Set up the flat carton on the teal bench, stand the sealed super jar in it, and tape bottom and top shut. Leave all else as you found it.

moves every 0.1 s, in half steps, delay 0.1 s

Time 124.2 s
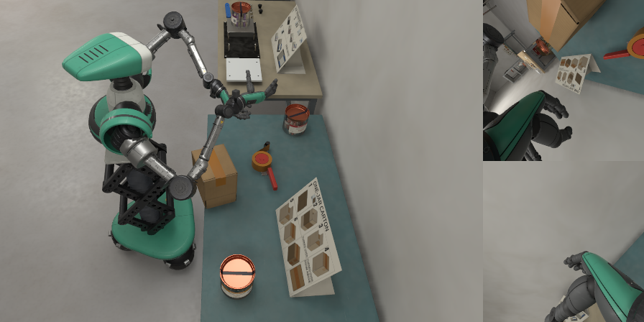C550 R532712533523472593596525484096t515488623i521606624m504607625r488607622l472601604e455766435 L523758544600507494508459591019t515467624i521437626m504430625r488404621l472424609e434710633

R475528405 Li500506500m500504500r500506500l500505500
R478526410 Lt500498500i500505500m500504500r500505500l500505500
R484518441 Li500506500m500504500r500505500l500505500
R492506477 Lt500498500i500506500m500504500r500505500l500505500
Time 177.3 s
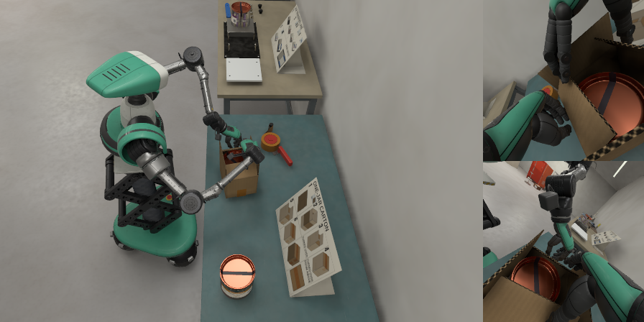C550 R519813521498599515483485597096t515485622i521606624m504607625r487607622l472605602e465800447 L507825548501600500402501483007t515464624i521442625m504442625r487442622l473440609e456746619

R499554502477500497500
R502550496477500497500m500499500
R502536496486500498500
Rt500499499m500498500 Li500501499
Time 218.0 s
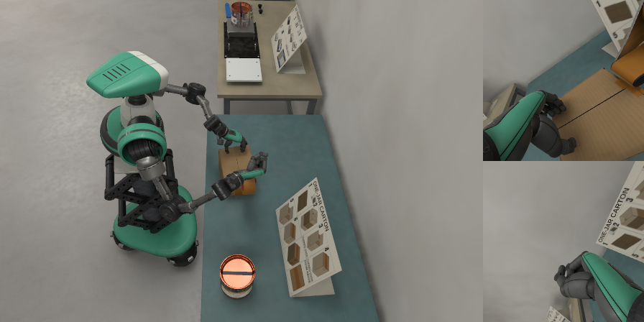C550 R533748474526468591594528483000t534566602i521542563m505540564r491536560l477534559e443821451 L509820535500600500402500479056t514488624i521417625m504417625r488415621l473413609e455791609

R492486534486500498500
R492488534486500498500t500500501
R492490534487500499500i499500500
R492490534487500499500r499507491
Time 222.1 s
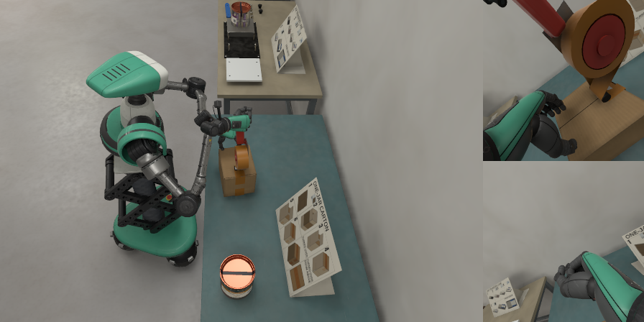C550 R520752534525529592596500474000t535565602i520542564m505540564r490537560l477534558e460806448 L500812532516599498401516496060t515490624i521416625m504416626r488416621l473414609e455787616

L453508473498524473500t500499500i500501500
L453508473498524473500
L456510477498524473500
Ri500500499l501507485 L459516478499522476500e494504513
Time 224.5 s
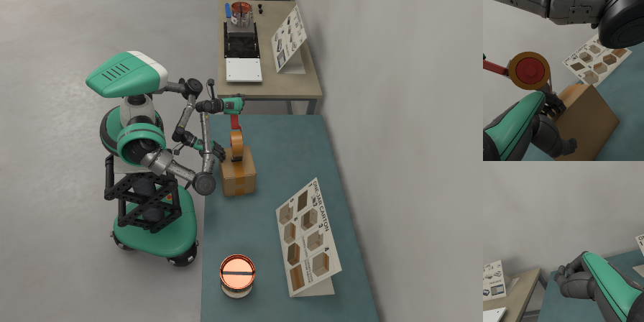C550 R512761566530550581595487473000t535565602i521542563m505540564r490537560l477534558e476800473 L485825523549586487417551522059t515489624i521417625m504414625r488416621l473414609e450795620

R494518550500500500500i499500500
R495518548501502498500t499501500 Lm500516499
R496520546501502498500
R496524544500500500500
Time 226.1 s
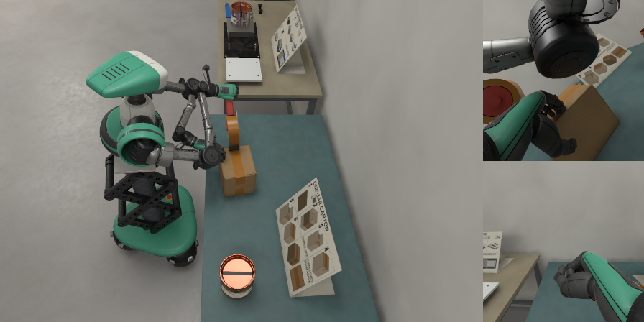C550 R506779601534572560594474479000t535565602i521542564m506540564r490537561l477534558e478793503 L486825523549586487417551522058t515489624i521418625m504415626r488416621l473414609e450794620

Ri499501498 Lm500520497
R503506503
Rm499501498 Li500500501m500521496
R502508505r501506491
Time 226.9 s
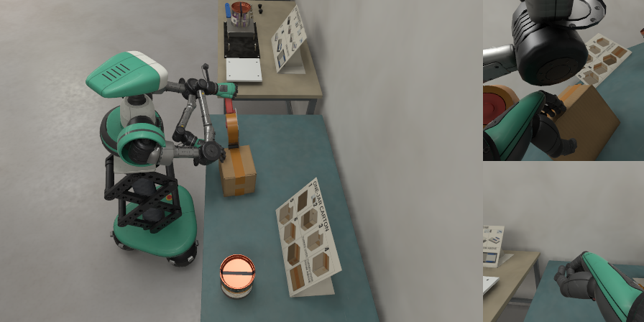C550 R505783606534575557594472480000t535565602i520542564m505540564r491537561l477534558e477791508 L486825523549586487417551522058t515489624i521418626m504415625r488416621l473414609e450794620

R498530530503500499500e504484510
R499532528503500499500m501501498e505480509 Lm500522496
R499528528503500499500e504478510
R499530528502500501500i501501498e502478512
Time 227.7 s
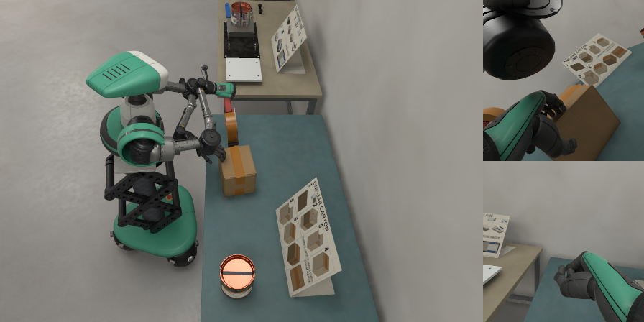C550 R504795617537578550593467483000t535566602i521542563m506541563r491537560l478534559e479780515 L486825523549586487417551522058t515489624i521417625m504416625r488416621l473414609e450794620

R501526503483500499500i499500501e501468513
R502526501483500499500r498507492e497480512
R500520496484500497500e496490509 Lm501522496
R500516489486500498500m500500501l499507486 L497524503m501522497
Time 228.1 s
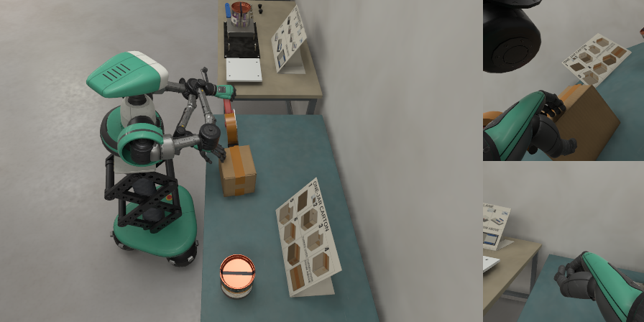C550 R504801618538582543592465485000t535566602i520542563m505541563r491537560l478534559e478776516 L486825523549586487417551523058t515489624i521417625m504417625r488416621l473414609e450794620

R503508482487500499500
R507500475489500500500l499507487
R507496468491500501500
R507498468491500501500t499500500
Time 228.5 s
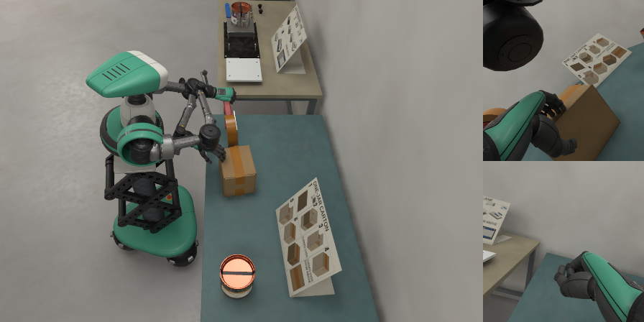C550 R504802614539583540592463487000t535566602i520542563m505541564r490537560l478533559e480776513 L486825523549586487417551522058t515489624i521417625m505416625r488416621l473414609e450794620

R508512477 Lm500523496
R506526487489500500500l499508486
R506534492 Lm499523496
R506528492491500501500e500500500
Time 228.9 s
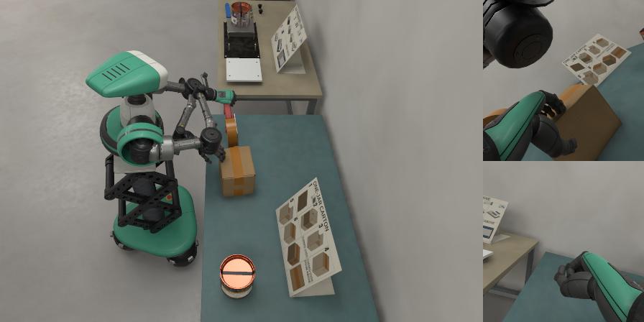C550 R504806612539583540592464487000t535566602i520542563m505541564r491537560l479533559e480779511 L486825523549586487417551523058t515489624i521417625m505416625r488416621l473414609e450794620

R505504489504500502500r498507492e506498487 Lm499523496
R505476489518500503500e510502476
R504462491525498507500l498508487e511504470 Lm499523496
R503460493527498507500e509506469
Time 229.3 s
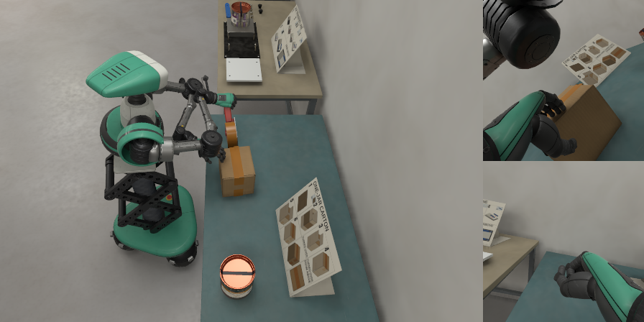C550 R505804610537578550593467482000t535565602i520542563m505541564r490536560l478533559e482781506 L486825522549586487417551523058t515489624i521417625m504417625r488416621l473414609e450794620

R504462485524500506500e508504466
R505466474520500504500e508502460 Lm500522497
R505468467515500504500
R508468466515500504500 L500524504
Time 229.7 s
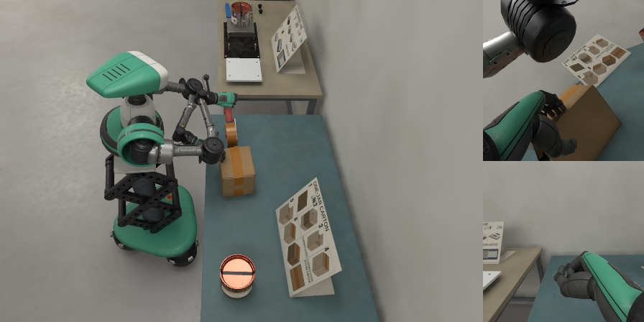C550 R505796607534567566594475476000t535565602i520542563m505541564r490536560l478533559e483782497 L486825522549586487417551523058t515489624i521417625m504417625r488416621l473414609e450794620

R507468468515498504500r498507493
R507468468515498504500t500500499e502512460
R508468466514500504500e499514462 Lm500521496
R509464469515500504500e500508465 Lm500521496
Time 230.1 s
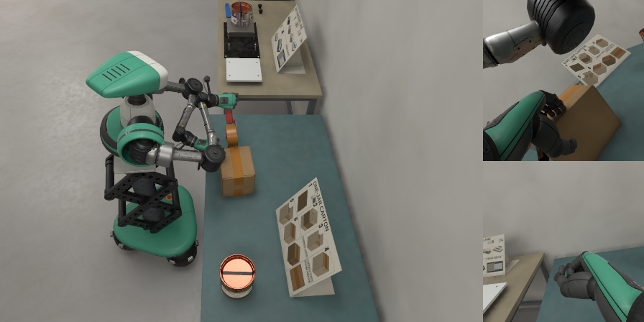C550 R507789600532558575595482474000t535565601i520542563m505541564r490537560l478533559e483785488 L486825522549586487417551523057t515489624i521417625m504417625r488416621l473414609e450794620

R506440481522500505500r499507492e502496479 Lm499521497
R503416493526500505500e503488493
R503404488526500505500t499500500e503484493
R507406475525500507500e503484482 Lm500520497
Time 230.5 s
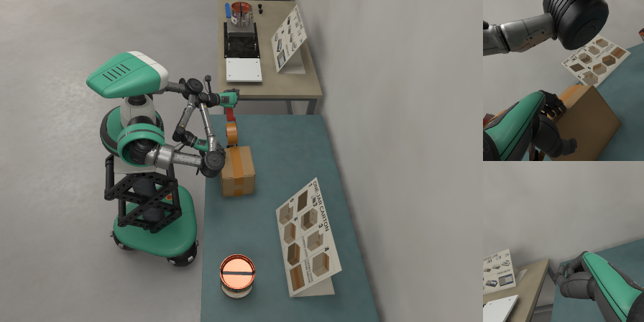C550 R507774597530543585595490471000t535565601i520542564m505541564r490537560l478533559e484785484 L486825522549586487417551523057t515489624i521417625m503417625r488416621l473414609e450794620

R508410460524500506500e504486471
R510412450522500505500t500501501e502484464
R512414446522500505500r499507492e502484464
R512414446522500505500e502486466
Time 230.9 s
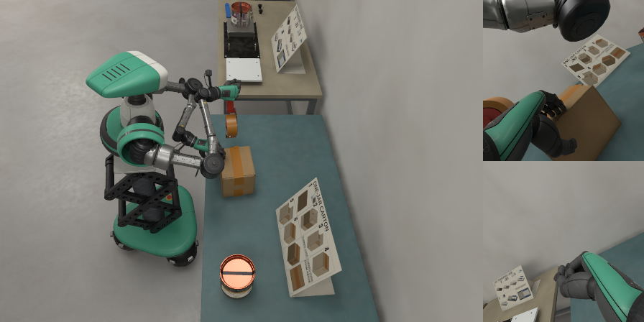C550 R509752586529524593595501470000t535565602i520542564m505541564r490537560l478533558e484782477 L486825522549586487417551523057t515489624i521417625m503417625r488416621l473414609e450794620

R511416448522500505500r500507492l499508488e500486470 Lm501520497
R512420453520500504500e499484476
R506450470512500503500 Lm501519497
Rt499500499 Lm500519497
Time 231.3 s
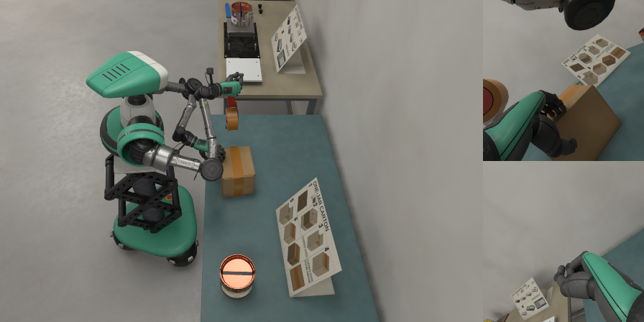C550 R511736577529511595595508471000t535565602i520542564m505541564r491537560l478533559e484780472 L486825522549586487417551523057t515489624i521417625m504417625r488416621l473414609e450794620

hold
hold
Rt499501499
Rr499507492
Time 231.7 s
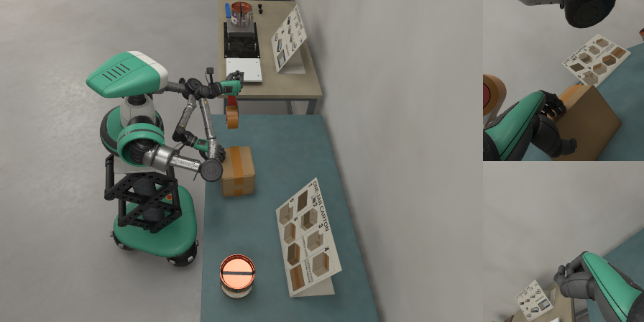C550 R511736577529510595595508471000t535565602i520542564m505541564r491537560l478533559e484780471 L486825522549586487417551523057t515489624i521417625m504417625r488416621l473414609e450794620

L500510504m500518497
R504498500 L500488504e506486501
R515494485504500502500 L492458503e512478498
R529488467514500504500 L478432499500500504500t500499500i500501500r500501500l500501500e514476493
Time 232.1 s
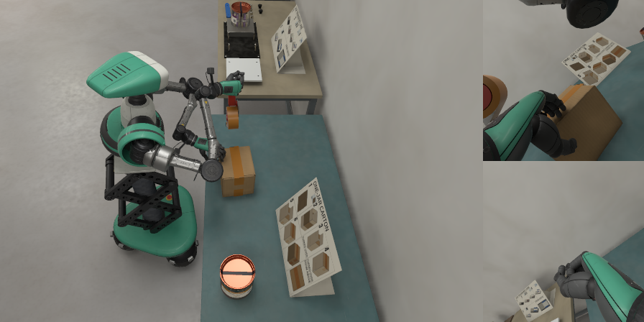C550 R512735576529509595595509471000t535565601i520542564m505541564r490537560l478533559e483781470 L485821523546588488415548523050t515489624i521417625m504433623r488416621l473414609e451792620

R542484448522500505500 L482432501512506497500t500504500i500496500m500488502r500497500l500497500e516466494
R550478439526502505500r499507492 L496450505528516486500t500498500i500502500r500503500l500499500e516452503
R556478435528502505500 L509464510536522481500t500503500i500497500m500483502r500498500l500498500
R557482437528502505500 L513470516539524480500t500498500i500502500m500493501r500502500l500498499
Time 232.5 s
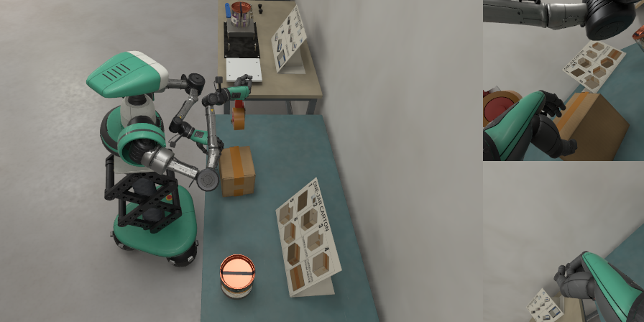C550 R523731563529491595594518472000t535565601i520542564m505541564r490537560l478533559e479786461 L484809524553585497422549539056t515490624i521417625m504421625r488416621l473412609e454783620

R556480439531502504500t499500500 L514472517539524480500t500505500i500495500m500491500r500495500l500498500
R555478438531504504500r499507492e481518472 L513472516537524479500t500502500i500500501m500498500r500499500l500498499
R537484455520502504500 L513472516537522479500t500506500i500495500m500494500r500494500
R515492480t500501500 L513472514537522479500t500502500i500499500m500499500r500499500l500501500e498438519
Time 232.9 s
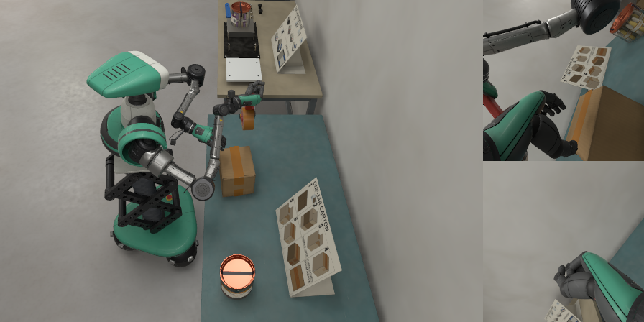C550 R534726551531473591593526476000t534565601i520542564m505541564r490537560l478534559e475790455 L488803528566574510439545565065t515493624i521414626m504414625r488413621l473410609e455771624

L513472514537524479500t500505500i500494500m500494500r500494500l500496499e493440521
L514472519539524480500t500503500i500498500m500499500r500499500l500499500e488446523
L514472519539524480500t500505500i500494500m500494500r500494500l500495498e485448526
L513474516537524479500i500497500m500499500r500499500l500499500e482448521
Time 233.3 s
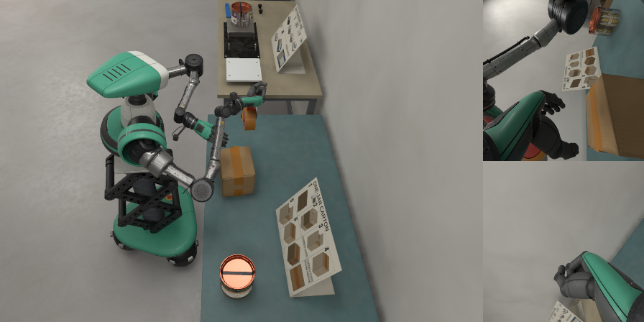C550 R534726551531473591593526476000t535565602i520542564m505541564r490537560l478534559e475790455 L492796532579559517459531586074t515498624i521409626m504410625r487409621l472407608e453759629

L513474516537524479500t500505500i500494500m500493500r500494500l500495498
L514474519537522479500t500505500i500495500m500498500r500499500l500499500
Rl500508487 L514474519536522481500t500505500i500495500m500493500r500494500l500495498
L514474519536524481500t500504500i500496500m500498500r500497500l500498499
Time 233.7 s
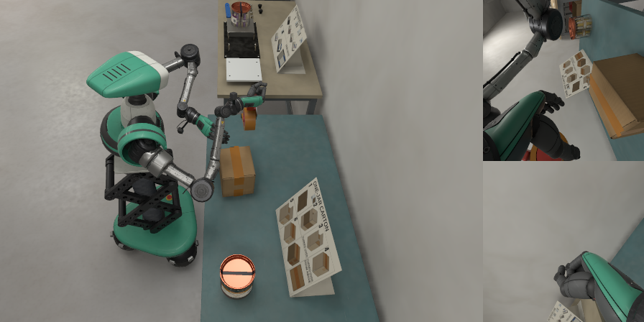C550 R534726551531473591593526476000t535565602i520542564m505541564r490537560l478534559e475790455 L495790536590541516478510597087t515504624i521401626m504404625r487404622l472403606e448749634

L516472520537524479500t500505500i500496500m500493500r500493500l500495497
L516472520537524479500t500501500m500498500r500497500l500498499
L514474519539522480500t500504499i500496499m500493500r500494500l499494497e465446516
L516474520539522480500t500505498i500496498m500498500r500498500
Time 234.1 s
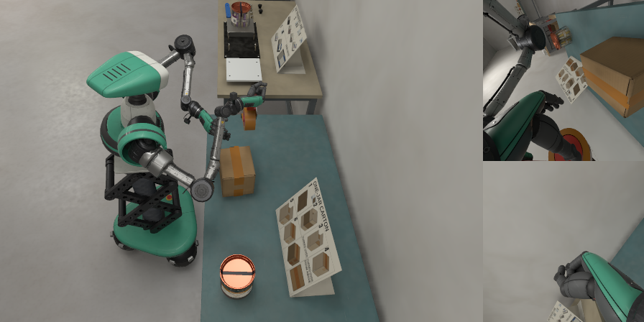C550 R534727551531473591593526476000t535565602i520542564m505541564r490537560l478534559e475790455 L499782540598520508496480598096t515509624i521396625m504397625r487397622l472399604e441739638

R498498499t499500500l500507488 L516472520536524481500t500506498i500495498m500493499r500493499l500496498
L515472522536524481500t500510495i500491495m500489495r500489495l501494496
L511480515526516485500t500512493i500485492m500485492r500488494l501490493
L504490506511506494500t501516491i500482489m500485490r500488492l499486489
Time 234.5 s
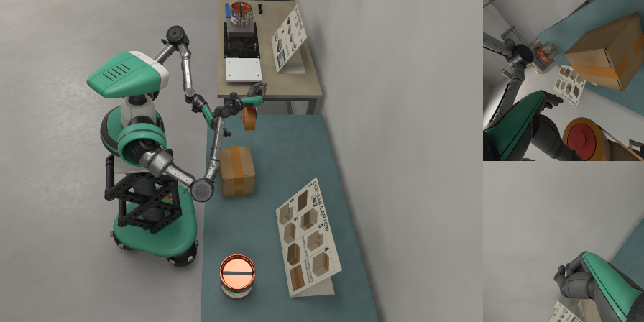C550 R534726551531473591593526476000t534565602i520542564m505541564r490537560l478534559e475791455 L502777544600508497506459591096t515521618i521388621m504384619r487385617l473390598e433730641

L500498500t498511493m500489493
Rl499507488 Lt500506496i500491493m500494496r500492494
R500498500502500501500 Lt500502498i500497496l499496496
hold
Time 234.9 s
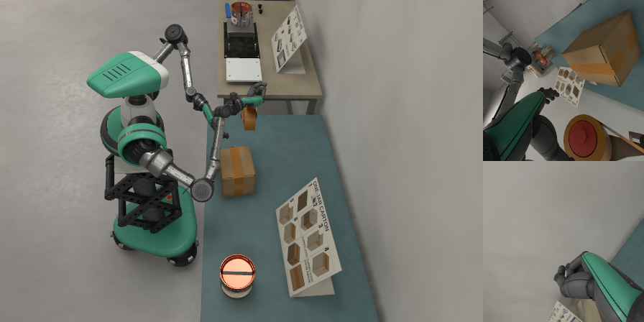C550 R534727551531472591593526476000t534565602i520542564m505541564r490537560l477533559e475791455 L502777543600508497506458591096t515530613i521376613m504376614r487376610l471382591e433730641

Rt500501499 L506498502500502500500
L528498512500506500500
L550496521497510501500
Rl500507488 L560496528497512501500
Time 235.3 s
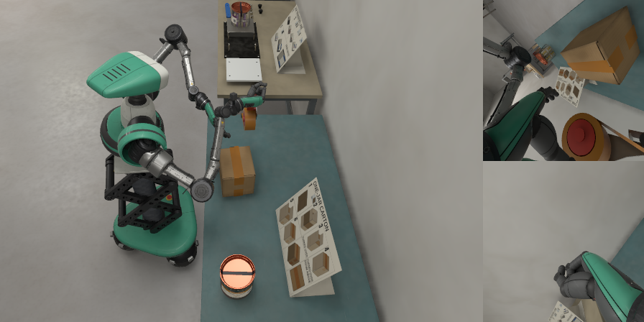C550 R534727551531472591593526476000t535565602i520542564m505541564r490537560l477533559e475791455 L510777546599508492511459591096t515531612i521376612m504376614r487375610l471380589e432731643

L556496526497512501500
L547498518498510499500
L539498510
L533498503500502500500
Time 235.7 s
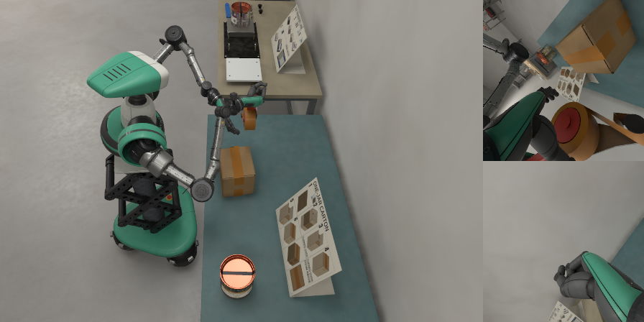C550 R534727551531472591593526476000t535565602i520542564m505541564r490537560l478534559e475791455 L519776550599508486516460590096t515531612i521376612m504376614r487375610l471380589e432734644

L526500500
L513500499
R497498501
Rr499507491
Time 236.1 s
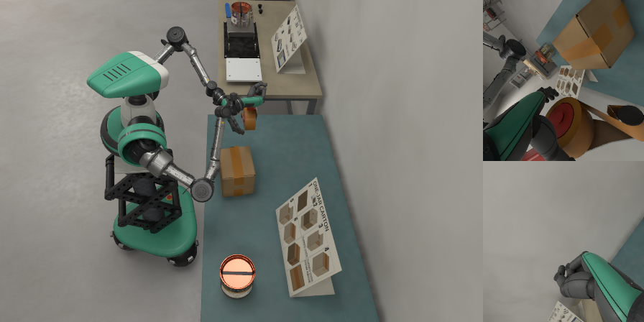C550 R534727551531472591593526476000t535565602i520542564m505541564r490537560l478534559e475791455 L523777549599508486517460590096t515531612i521376612m504376614r487375610l471380589e434734643

L497498501
hold
hold
L500498500500498500500
L502498501501494498500
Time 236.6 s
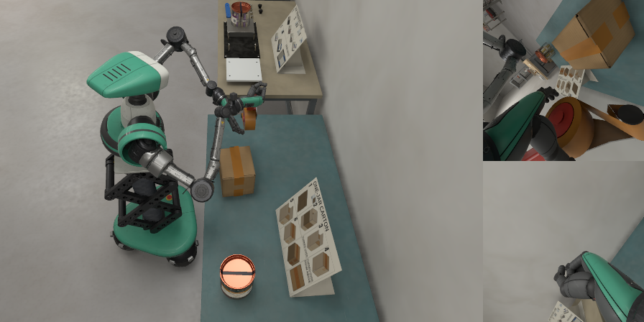C550 R534727551531472591593526476000t535565602i520542564m505541564r490537560l478534559e475791455 L523776550599508486516460590096t515531612i521376612m504376614r487375610l471380589e434734643

Rr500507491 L504498500500492496500
L504500500500492496500
L502498501
hold
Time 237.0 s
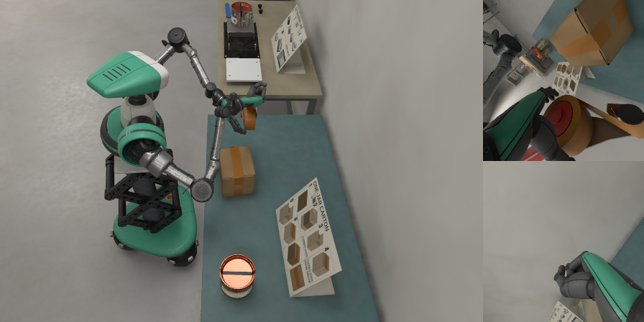C550 R534727551531472591593526476000t535565602i520542564m505541564r490537560l478534559e475791455 L524776550599506491511460591096t515531612i521376612m504376614r487375610l471380589e435735642

hold
Lt500499500m500502501r500501501l501502502
Lt500495503i500504503m500506504r500504504l501505505
Rt499500500l500507487 Lr500505504
Lt500497502i500504503m500505503r500505504l501505504
Lt500499501i500503503m500505503r500506504l500505504
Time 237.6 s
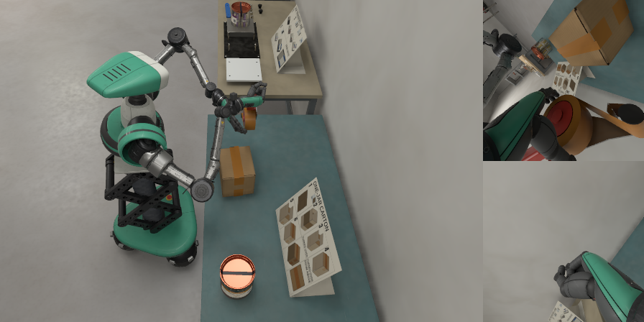C550 R534727551531472591593526476000t535565602i520542564m505541564r490537560l478534559e475791455 L524776550599506491511460591096t515526615i521380614m504381617r487379613l472384594e435735643

Rr499506491 Lt500499501i500503503m500504503r500505504l500505504
Lt500498501i500504503m500504503r500506504l500504503
Lt500496502i500506504m500504503r500506503l500505504
Lt500496503i500506504m500505503r500507503l500505504
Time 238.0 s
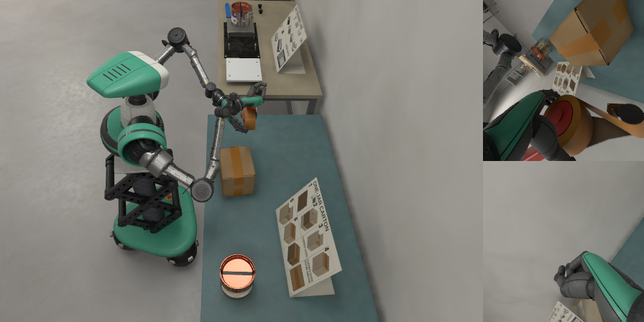C550 R534727551531472591593526476000t534565602i520542564m505541564r490537560l478534559e475791455 L524776550599506491511460591096t515524616i521383618m504386621r487386618l472390598e435735643

Lt500496503i500501500m500505503r500506503l500505503
Rt500501500 Lt500496502i500499499m500505503r500504502l500506503
R498498499 Lt500496502m500500499r500504501
Lt500494503m500499499r500504500l500500501
